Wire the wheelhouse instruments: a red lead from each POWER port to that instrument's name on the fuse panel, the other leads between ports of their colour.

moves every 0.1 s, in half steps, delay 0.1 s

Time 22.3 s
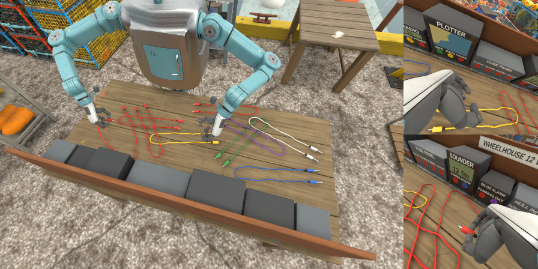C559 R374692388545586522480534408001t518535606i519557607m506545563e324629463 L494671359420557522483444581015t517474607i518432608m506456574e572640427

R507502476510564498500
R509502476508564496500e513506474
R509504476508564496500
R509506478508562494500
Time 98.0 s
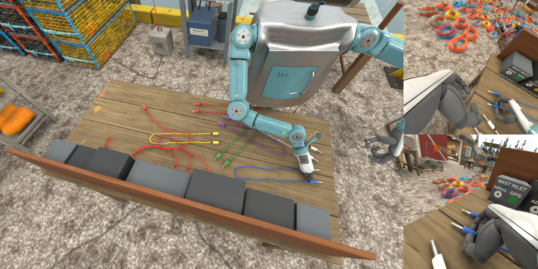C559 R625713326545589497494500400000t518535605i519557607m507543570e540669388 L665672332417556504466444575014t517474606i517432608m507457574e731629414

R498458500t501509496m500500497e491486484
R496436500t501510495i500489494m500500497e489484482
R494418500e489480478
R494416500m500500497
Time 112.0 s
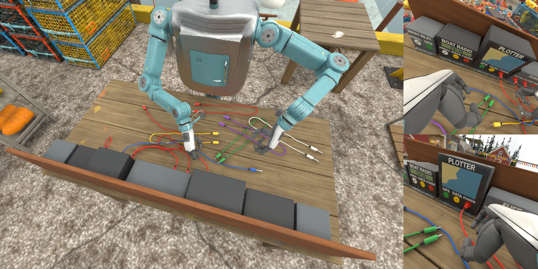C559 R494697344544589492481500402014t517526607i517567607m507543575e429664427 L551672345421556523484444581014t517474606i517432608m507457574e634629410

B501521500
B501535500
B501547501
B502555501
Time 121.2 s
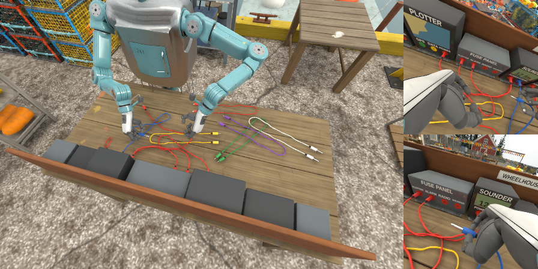C559 R414689366544589488450513414001t518534606i520557608m507545563e358666445 L474672365421556523484444581014t517474606i517432608m507457574e556629430

R401498527518560491500t503516490i502484489e469506519
R401500525518560489500t503519489i500482488e459496515
R401500525516558489500t503521487i503481486e461496517
R401498525514558486500t503523485i505479485e469504521
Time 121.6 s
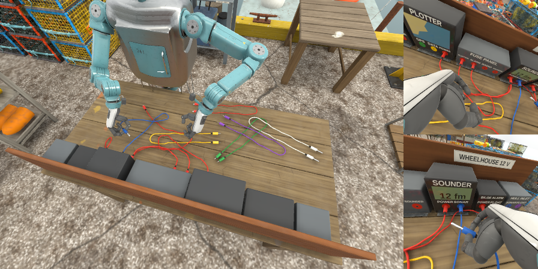C559 R393689371544587480421527445001t518534606i519556607m507545563e350666449 L474672365421556523484444581014t517474606i517432608m507457574e556629430

R403502527513558484500e475510525
R403506525513558482500
R403512525509556482500t503522486
R403520525507556480500
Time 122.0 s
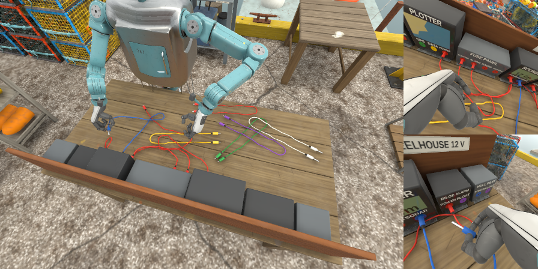C559 R375689375545584470411540480001t518535606i519556607m507545563e345669456 L474672365421556523484444581014t517474606i517432608m507457574e556629430

R403526525505556480500
R405530521503554482500t503520487i505481486
R422538505500544486500t503522485i505479484e489506526
R438544486500532490500
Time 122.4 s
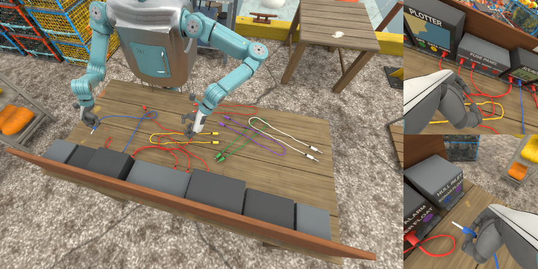C559 R354695379541579455417553516001t519535606i519556607m507545563e343672463 L474672365421556523484444581014t517474606i517432608m507457574e556629430

R459540465500516496500
R476530451
R487516456
R493506470
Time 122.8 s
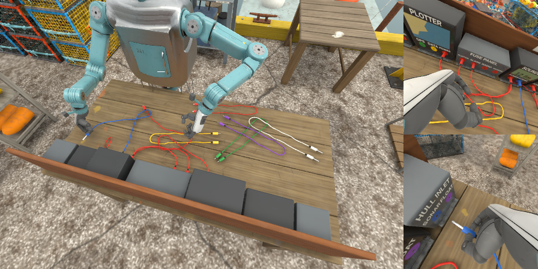C559 R346702371539578451421556525000t519535606i519557607m507545563e344670459 L474672365421556523484444581014t517474606i517432608m507457574e556629430

R496500486t502520487i505480486
Rt502517490i504483489m500501499
R500500500t501513493i503486492m500501498
Rt500509495i502490494
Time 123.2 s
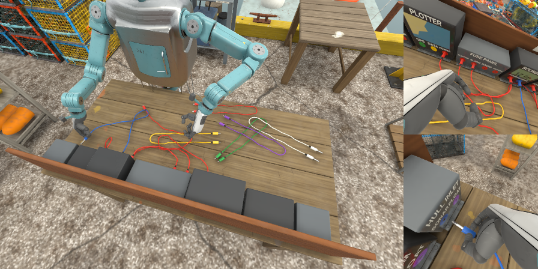C559 R346702368539578450420555524001t519535606i519557608m507545562e344669457 L474672365421556523484444581014t517474606i517432608m507457574e556629430

hold
R498500498502498498500m500500501
R496500494504494496500
R496498490506490496500
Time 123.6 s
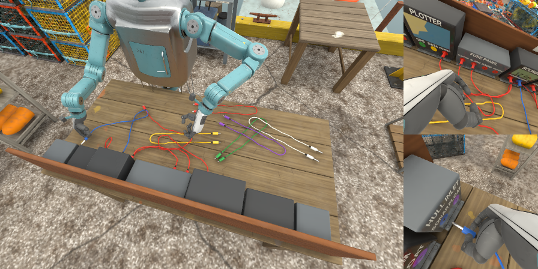C559 R345703368541578452421556524002t518534606i518557608m507546562e344668456 L474672365421556523484444581014t517474606i517432608m507457574e556629430

R495498484508488498500
R495500484508490498500
R496500488
hold
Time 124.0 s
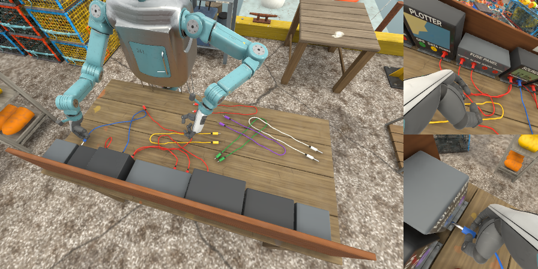C559 R345703365545579459420556521002t518534606i518557608m507546562e344665452 L474672365421556523484444581014t517474606i517432608m507457574e556629430

R500498498
hold
R500500500
hold
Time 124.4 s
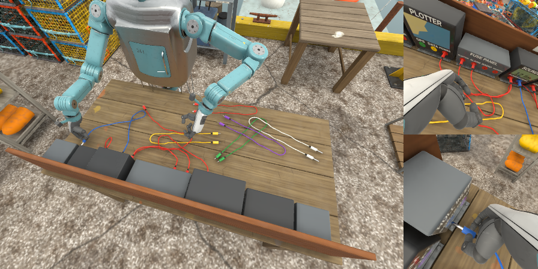C559 R345702365545579459420556521002t518534606i518557608m507546562e344665451 L474672365421556523484444581014t517474606i517432608m507457574e556629430

hold
R498500498
R496502496
R496500490
R496500486
R496500488
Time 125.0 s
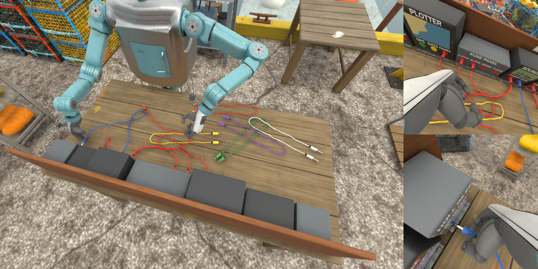C559 R344703363545579459420556521002t518534606i518557608m507546562e344664450 L474672365421556523484444581014t517474606i517432608m507457574e556629430

R496500492
R498500496
hold
hold
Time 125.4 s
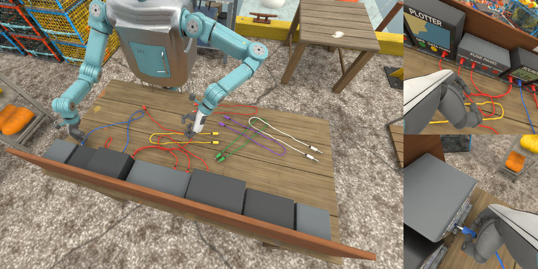C559 R343703362545579459420556521002t518534606i519557608m507546562e344663449 L474672365421556523484444581014t517474606i517432608m507457574e556629430

R498500496
R498500490498500500500
R499500484496502502500
R497498480494504502500t501511495i502488493
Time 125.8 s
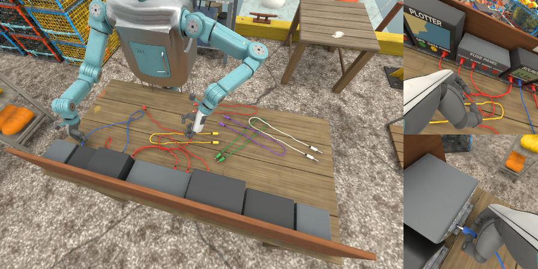C559 R343703360544579457420556521002t518535606i519557608m507546562e345662448 L474672365421556523484444581014t517474606i517432608m507457574e556629430

R497498480494504502500t502513493i503486491
R497498482t502515492i502483489
R499496484496502500500t503518490i499481485
R498498490t505519489i503479484
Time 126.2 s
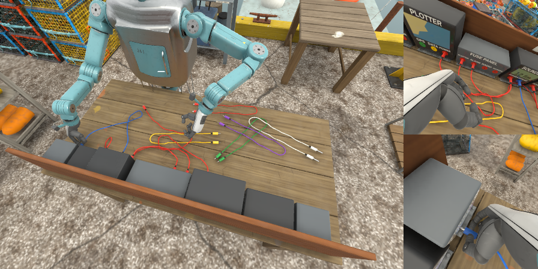C559 R343703358543578454420556522001t515535605i519557608m507546562e345662447 L474672365421556523484444581014t517474606i517432608m507457574e556629430

R498498494498500500500t506521487i505478483
hold
hold
R500500498t503511495i502488493
R500500500t500499500i500499500
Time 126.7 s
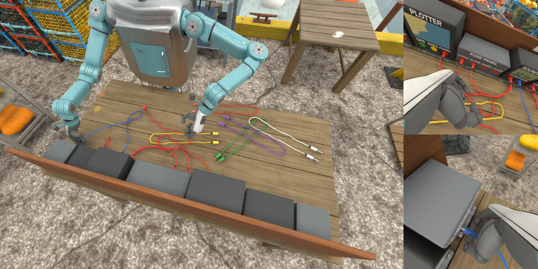C559 R343703358543578454420556522001t515535605i519557608m507546562e345662448 L474672365421556523484444581014t517474606i517432608m507457574e556629430

R500500500i499500500
Rt499498500i498501499
Rt500498500i499501499
Rt500497500i499502499
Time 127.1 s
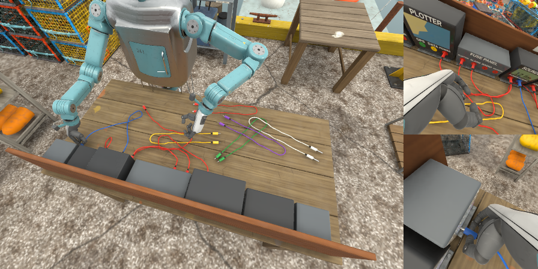C559 R343703358543578454420556521005t515533606i519559608m507546562e345662448 L474672365421556523484444581014t517474606i517432608m507457574e556629430

R502500504t501494501i499507499m500499504
R502500508500502500500t502494501i499506500m500499506
R502500512498506502500t502498500
R504500514498508502500t502501500i500501500m500500506
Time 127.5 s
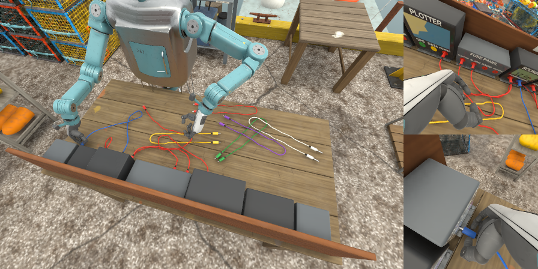C559 R343703360541578452420556523013t517527606i517565608m507544568e345664449 L474672365421556523484444581014t517474606i517432608m507457574e556629430

R505500516500508502500m500500505
R505498516500508500500m499499505
R506500514498506500500e494508512
R502500508
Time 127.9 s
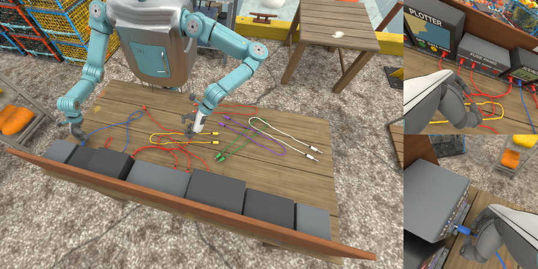C559 R344703363538577449421556526011t517529606i518565607m506543573e345666452 L474672365421556523484444581014t517474606i517432608m507457574e556629430

R500500504500502500500m500500501
hold
hold
hold
hold
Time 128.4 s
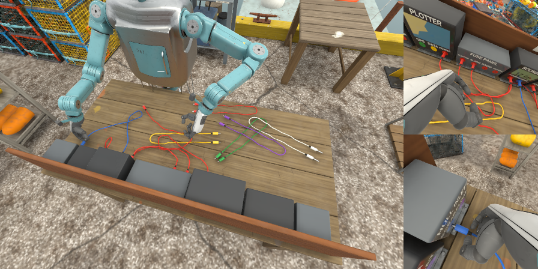C559 R344703363538577449422556527010t517529606i518566607m506543574e345666453 L474672365421556523484444581014t517474606i517432608m507457574e556629430

Rt500505500i500495500
hold
hold
Ri500495500
Ri501495500
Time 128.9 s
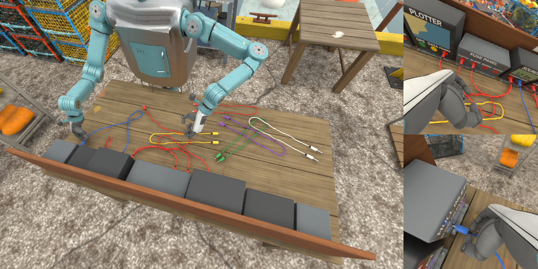C559 R344703363538577449422556527003t517534606i518560608m506543574e345666453 L474672365421556523484444581014t517474606i517432608m507457574e556629430

Rt500501500i501495500
Rt500502500i501495500
Rt500503500i500498500
Rt500502498i500496498
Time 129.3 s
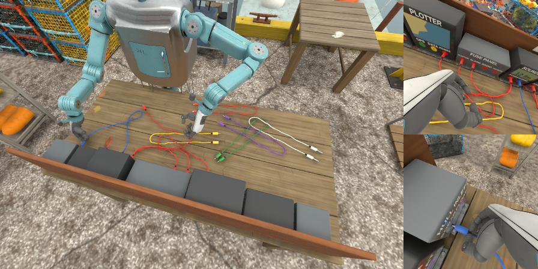C559 R344703363538577449422556527000t517535607i519556609m506543574e345666453 L474672365421556523484444581014t517474606i517432608m507457574e556629430

Rt501512493i502488492m500500498
Rt503520487i505481486m500500497
R500500498t503518489i503484489m500500497
Rt503520487i503482487m500500497
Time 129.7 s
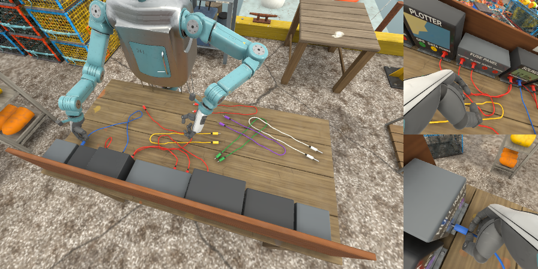C559 R344703363538578449422556527000t516537606i519554607m506543571e345666453 L474672365421556523484444581014t517474606i517432608m507457574e556629430

Rt503516490i503485490m500500497
Rt503515491i503485491m500500497
Rt504518489i504483489m500500497
Rt504520487i504481487m500500497
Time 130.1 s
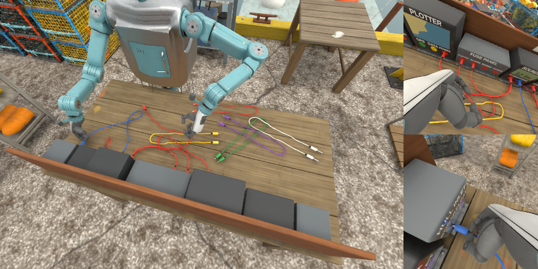C559 R344703364538577449422556527000t516537606i519554608m506544568e345666453 L474672365421556523484444581014t517474606i517432608m507457574e556629430

Rt505524483i505478483m500500497
R500500496m500500497
R498500490
R497498484t505524483i506477482m500501498
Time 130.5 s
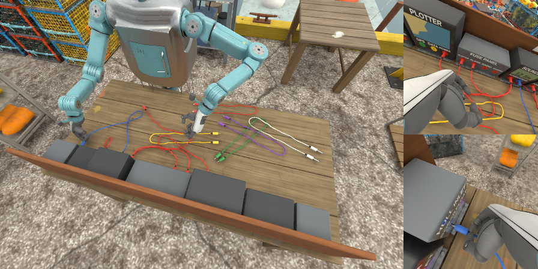C559 R344703363538578450422556527000t516538606i519553608m506544564e345666452 L474672365421556523484444581014t517474606i517432608m507457574e556629430

R495494478
R495494474
R495494474
hold
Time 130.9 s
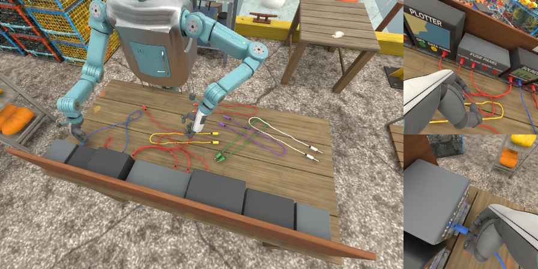C559 R343703361538578450422556527000t516538606i519553608m506545563e345665450 L474672365421556523484444581014t517474606i517432608m507457574e556629430

hold
hold
R498496486
R499496484
R499494482
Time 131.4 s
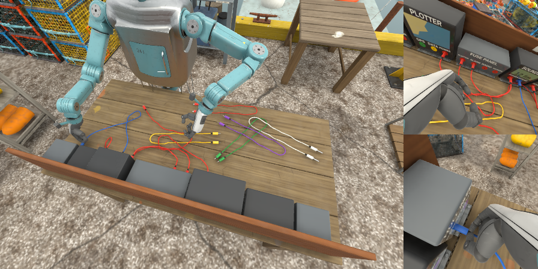C559 R343703361538578450422556528000t516538606i519553608m506545563e346664450 L474672365421556523484444581014t517474606i517432608m507457574e556629430

R499494478
hold
hold
hold
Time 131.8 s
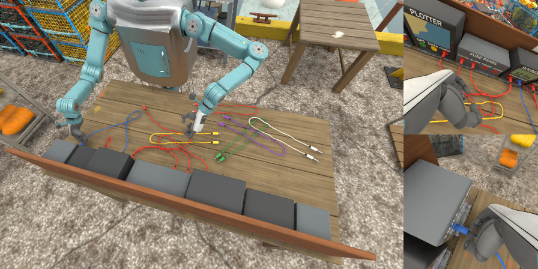C559 R343703361538578450422556528000t516538606i519554608m506545563e346664449 L474672365421556523484444581014t517474606i517432608m507457574e556629430

R498498492t505521485i505480484m500500501 L482510509496512496500
R500500502t503510493i502492493m500498503 L461518527490526494500
R500502504t501494499i499508499m500499507 L434526548482542489500
Rt501489501i498514500 L416532563476554487500
